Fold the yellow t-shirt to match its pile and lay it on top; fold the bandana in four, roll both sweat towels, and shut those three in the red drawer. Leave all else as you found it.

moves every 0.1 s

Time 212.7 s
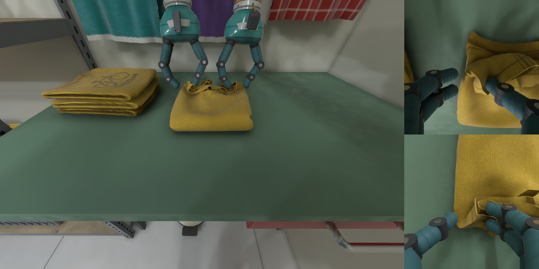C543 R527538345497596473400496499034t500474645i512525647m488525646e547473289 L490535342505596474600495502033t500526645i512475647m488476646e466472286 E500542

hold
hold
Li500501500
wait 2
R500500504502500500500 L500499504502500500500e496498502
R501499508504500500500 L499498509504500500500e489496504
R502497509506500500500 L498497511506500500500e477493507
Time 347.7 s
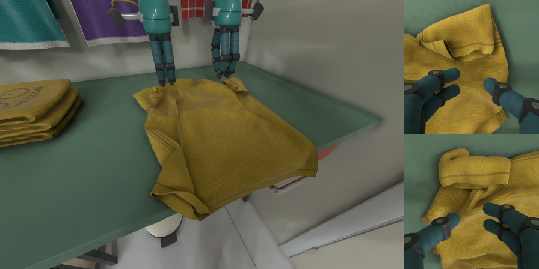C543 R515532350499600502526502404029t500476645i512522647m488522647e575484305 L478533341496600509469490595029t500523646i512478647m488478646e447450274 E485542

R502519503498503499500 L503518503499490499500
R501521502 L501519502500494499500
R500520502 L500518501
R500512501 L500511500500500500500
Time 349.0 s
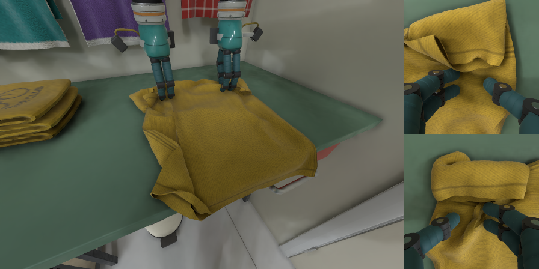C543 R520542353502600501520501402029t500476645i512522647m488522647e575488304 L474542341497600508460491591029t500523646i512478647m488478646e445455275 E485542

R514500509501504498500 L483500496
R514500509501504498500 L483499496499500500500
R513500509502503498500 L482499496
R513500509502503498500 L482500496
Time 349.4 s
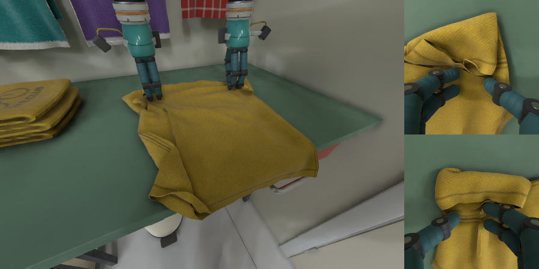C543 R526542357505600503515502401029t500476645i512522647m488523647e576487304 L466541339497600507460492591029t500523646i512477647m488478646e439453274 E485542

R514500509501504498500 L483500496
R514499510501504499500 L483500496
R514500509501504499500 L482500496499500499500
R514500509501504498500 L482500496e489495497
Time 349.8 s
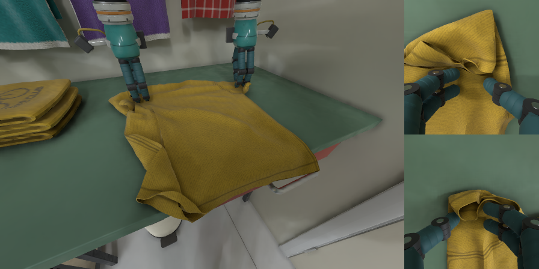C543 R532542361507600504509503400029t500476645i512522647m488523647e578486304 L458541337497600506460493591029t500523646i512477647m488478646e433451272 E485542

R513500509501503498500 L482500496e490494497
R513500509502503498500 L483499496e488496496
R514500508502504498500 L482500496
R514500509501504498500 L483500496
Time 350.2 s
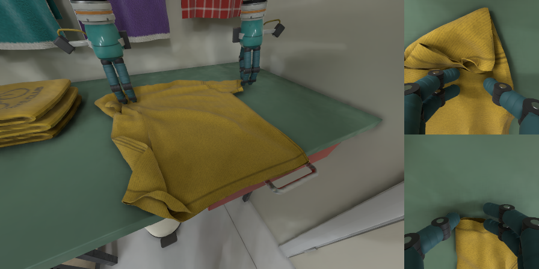C543 R538542365510599506503505400029t500476645i512522647m488523647e579485304 L451541335498600506459494591029t500523646i512477647m488478646e427449270 E485542

R514500509501504498500 L483501496
R513500509501504498500 L483500496499500500500
R513500509501504498500 L482500496
R513500509501503498500 L482500496
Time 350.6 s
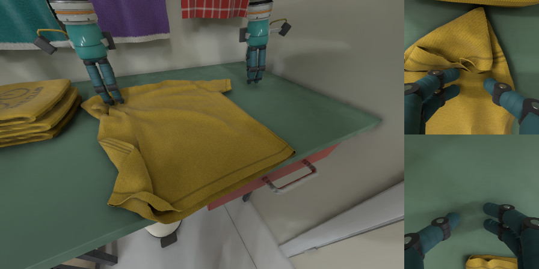C543 R544542369514599506498506400029t500476645i512522647m488523647e579484304 L443541333498600505459494591029t500523646i512477647m488478646e422448268 E485542

R513499509501503498500 L483500496
R513499508502504499500 L484500496
R508500505 L490500498
hold
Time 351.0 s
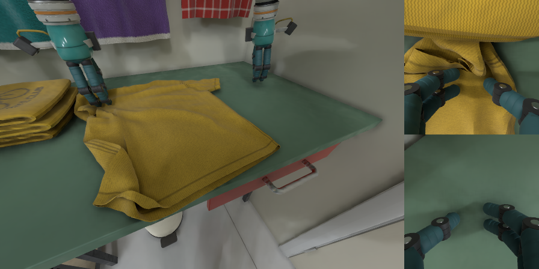C543 R550542372515599507493508401029t500476645i512522647m488523647e579483304 L437542332498600505459494591029t500523646i512477647m488478646e418448267 E485542

L500500500
hold
hold
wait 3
R485491496499499501500 L500496500
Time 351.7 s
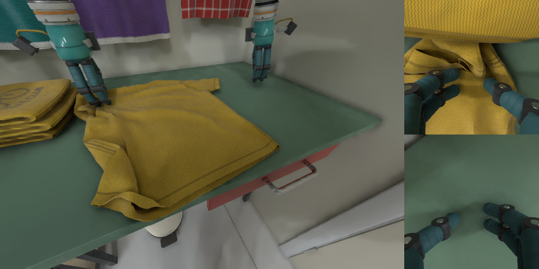C543 R549542372515599507493508401029t500476645i512522647m488523647e579483304 L437541332498600505459494591029t500523646i512477647m488478646e418448266 E485542

R470483490498498503500 L500492500
R463481486498498504500 L500491500
R464485484498498504500 L499493499
R464487482498497504500 L499493499
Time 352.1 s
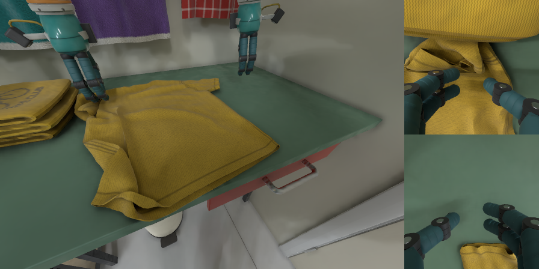C543 R533534366509599505496505400029t500476645i512522647m488523647e575481305 L437538331498600505459494591029t500523646i512477647m488478646e418446266 E485542

R464490481498496504500 L499492499
R465492478497494503500 L499493499
R467493475498493503500 L498494498
R468494473498493503500 L497495497
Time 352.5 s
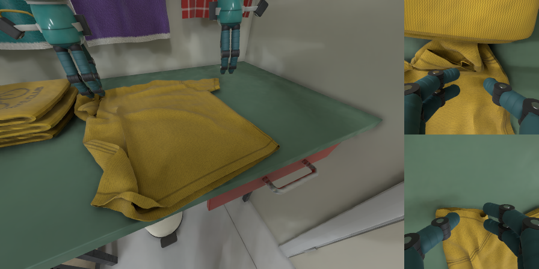C543 R518531356504600503505503400029t500476645i512522647m488523647e571482305 L436535331498600505459494591029t500523646i512477647m488478646e417444265 E485542

R469496471498493503500 L497496498
R470497470498494503500e495503500 L497496498
R472498469498494502500 L498496498
R472499468499494501500e493500501 L498497499
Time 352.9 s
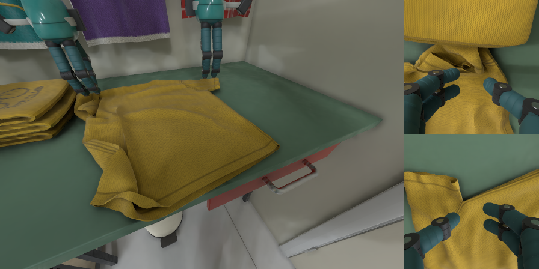C543 R505529342501600501515500401029t500476645i512522647m488523647e568484305 L435533330498600505459494591029t500523646i512477647m488478646e415442264 E485542

R473500467499495501500e493497501 L499498499
R476500466499495501500e493498500 L499499499
R478500464500495500500e493494501 L499498499
R479501462500495500500e492495501 L499499499
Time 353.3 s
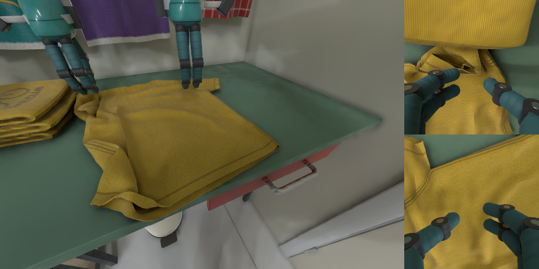C543 R494529327500600501522501403029t500476645i512522647m488523647e565482306 L435532329498600505459495591029t500523646i512477647m488478646e415441263 E485542

R480501462499496500500 L499499499
R481500462499496500500e489498500
R482501462500496500500e488493501 L499499500
R482501462500496500500e486497500 L499499499
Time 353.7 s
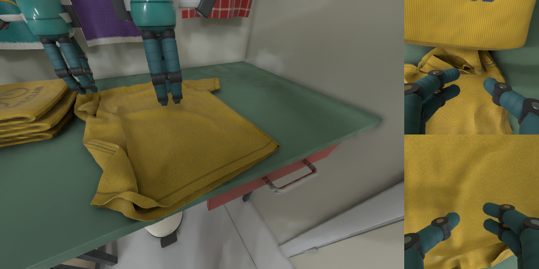C543 R486529310500600501528501404029t500476645i512522647m488523647e560481306 L434532329498600505459495591029t500523646i512477647m488478646e414441263 E485542

R482501461499497500500e483503498
R483502461499497500500e482505497
R483501461500497500500e481497498 L499499500
R483501461500497500500e480491499
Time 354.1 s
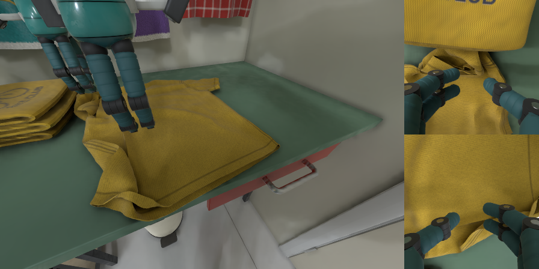C543 R478530292500600501533501406029t500476645i512522647m488523647e552481305 L434532329498600505459495591029t500523646i512477647m488478646e414441263 E485542

R483501461500497500500e478494497
R484502461499497500500 L500499499
R485502464499497500500
R491501478
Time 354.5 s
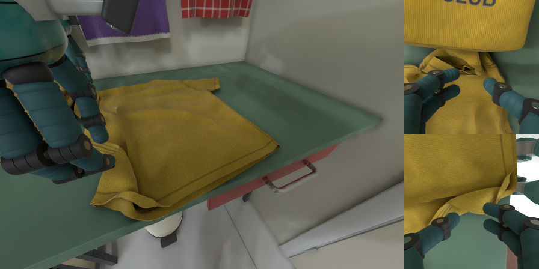C543 R471531276500600500537500407029t500476645i512522647m488523647e541480302 L434531329498600505459494591029t500523646i512477647m488478646e414440263 E485542

R497500492
hold
hold
R500505497500504500500t500501500i500499500m500499500 L497504501t500501500i500499500m500498500
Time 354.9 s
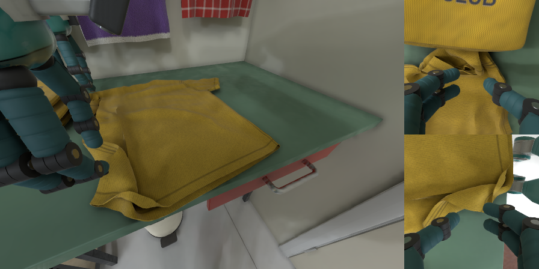C543 R471531275500600500536500407029t500476645i512522647m488522647e540480302 L434531329498600505459494591029t500524646i512477647m488478646e414440262 E485542

R499511494500509500500 L495508501
R499513493500511501500 L494510501t500501500
R499513494500511501500 L495509501
R500514496500509500500 L497510501
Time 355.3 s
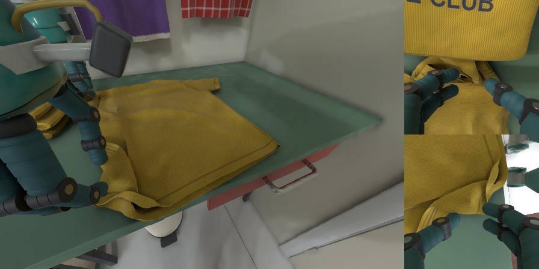C543 R471536272500600500521500402027t500477645i512521647m488522647e540484301 L431535329498600505459494591031t500525646i512477647m488476646e413443263 E485542

R500515499500506500500 L499511500
R500515500500503500500 L500511500
R500514500 L500510500
R500508500 L500506500
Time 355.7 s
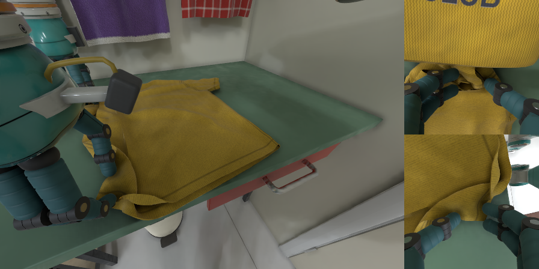C543 R471543272500600500517500401027t500477645i512521647m488522647e540488300 L431540329498600505459495591031t500525646i512477647m488476646e414446264 E485542

hold
hold
hold
R501502501
R502503503t500501500 L499501500
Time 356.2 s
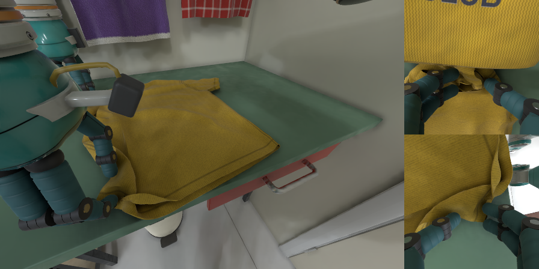C543 R471543273500600500517500401027t500478645i512521647m488522647e540488300 L431540329498600505459494591031t500525646i512477647m488476646e414446264 E485542

hold
R502502501
hold
Rt500499501
Rt500503501i500496500m500495500 Lt500495500i500504500m500504500
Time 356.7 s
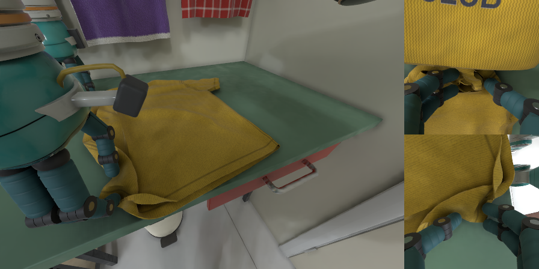C543 R472543273500600501517501401026t500479645i512521647m488522647e541488300 L431540329498600505459495591031t500525646i512477647m488476646e413446264 E485542

Rt500504500i500495500 Li500505500
Rt500505500i500495500m500495500 Lt500494500i500505500m500504500
Rt500505500i500495500m500494500 Lt500494500i500505500m500505500
Rt500505500i500495500m500495500 Lt500495500i500505500
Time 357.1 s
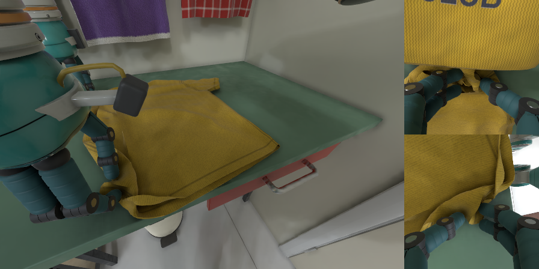C543 R472543273500600501517501401016t500483645i512516647m488516647e541488300 L431540329498600505459495591020t500518646i512482647m488481646e413446264 E485542

Rt500505500i500494500m500494500 Lt500494500i500505500m500505500
Rt500505500i500494500m500494500 Lt500494500i500505500m500505500
Rt500505500i500494500m500494500 Lt500494500i500505500m500505500
Rt500505500i500494499m500494499 Lt500494500i500505500m500505500
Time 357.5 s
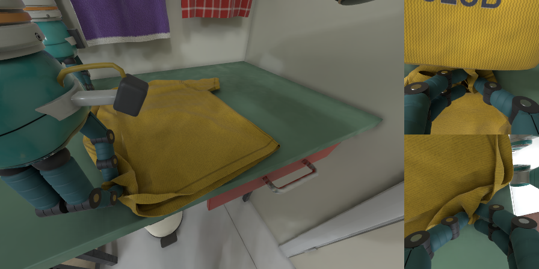C543 R472543273500600501517501401005t500488646i512510647m488510647e541488300 L431540329498600505459495591007t500511646i512487647m488486647e413446264 E485542

Rt500501500i500493499m500493499 Lt500494500i500506500m500505500
Rt500499500i500493499m500493499 Lt500494500i500506500m500505500
Rm500493499 Lt500494500i500506500m500505500
Rt500501499m500496499 Lt500494499i500507499m500506500
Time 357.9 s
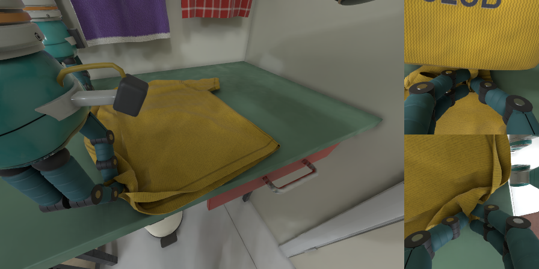C543 R472543273500600501517501401000t500488646i512505647m488503647e541488300 L431540329498600505459495591000t500507647i512491648m488490647e413446264 E485542

Rt500510496i500493497m500494497 Lt500497498i500509498m500507499
Rt500518492i500487493m500489494 Li500506498m500507499
Rt500523488i500483491m500484491 Lt500495498i500505498m500505499
Rm500484491 Lt500486494i500510495m500507496
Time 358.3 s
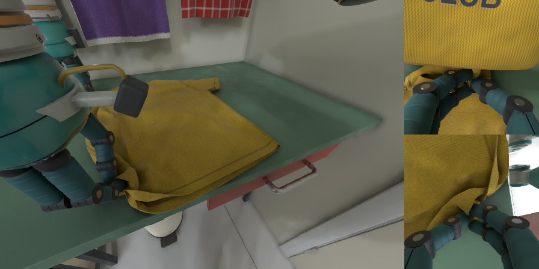C543 R472543273500600500517500401000t500490645i512503646m488503646e541488300 L431540329498600505459494591000t500508647i512493648m488494648e413446264 E485542

Lt500478489i500516492m500513493
Lt500473484i500521489m500518490
hold
Lt500475485
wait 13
R500496500 L500494500
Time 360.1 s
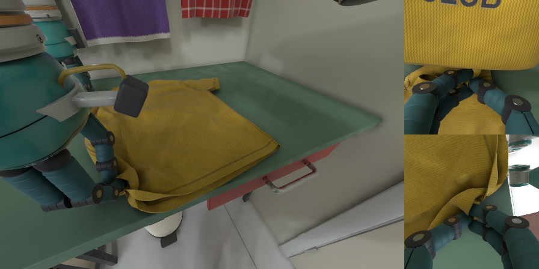C543 R472543273500600500517500401000t500491645i512503646m488502646e541488300 L431540329498600505459495591000t500505647i512493648m488495646e413446264 E485542

R501492499 L501487501
R501490498 L501484502
R501490497 L501485503
R501490498 L501486503
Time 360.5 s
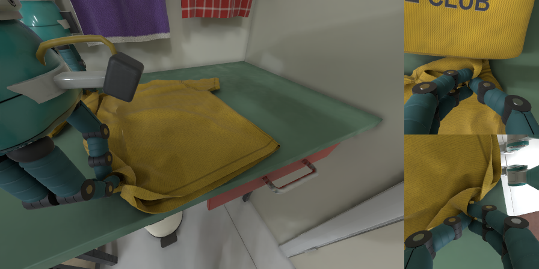C543 R472539272500600500517500401000t500491645i512502646m488502646e541487300 L431533330498600505459494591000t500505647i512493648m488495646e413443263 E485542

R501490499 L502486503
R501490498500499500500 L502485503
R502491498500498500500 L502485504501501501500
R502492498500498500500 L502486504
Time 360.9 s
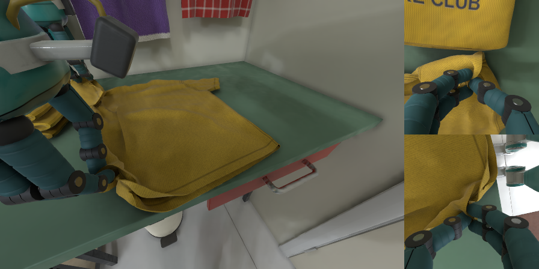C543 R473535271500600500519500402000t500491645i512502646m488502646e540484301 L432527332497600506460493591000t500505647i512493648m488495646e414440263 E485542

R502492498500498500500 L502487505501500501500e505492500
R502492499500498500500 L503487506e506492500
R503493499500498500500 L503487506501500500500e505494500
R503493499e501492502 L502486506502500500500
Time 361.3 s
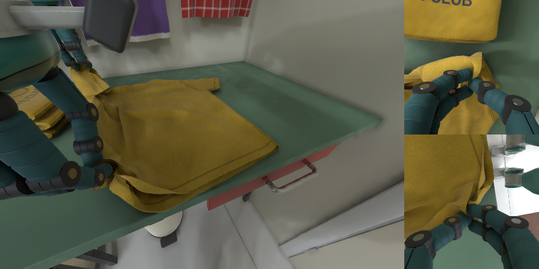C543 R474531271500600501522501402000t500491645i512502646m488502646e541483302 L433521334497600508460492591000t500505647i512493648m488495646e416437263 E485542

R503492498500499500500e501487502 L502486506
R503493498499498499500e501487503 L502488506501500501500
R502493499e501487503 L503488506
R502497500500499500500 L502494504
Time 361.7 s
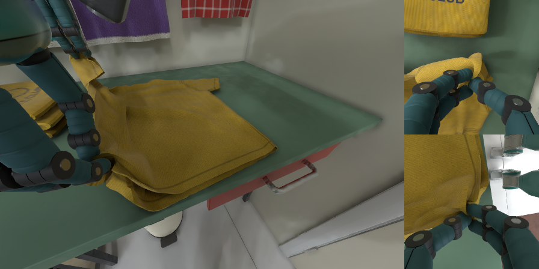C543 R475528270500600500524500403000t500491645i512502646m488502646e541477303 L434516337496599509460490591000t500505647i512493648m488495646e418435263 E485542

L501497502
R500500500
hold
hold
hold
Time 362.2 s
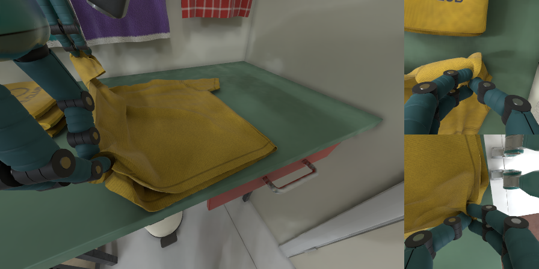C543 R475528270500600500524500403000t500491645i512502646m488502646e541477303 L434515337496599509460490591000t500505647i512493648m488495646e418435263 E485542

hold
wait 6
R501500500500499500500 L505494503
R503500501500498500500 L509487506501500500500
R505500502500497500500 L513485507
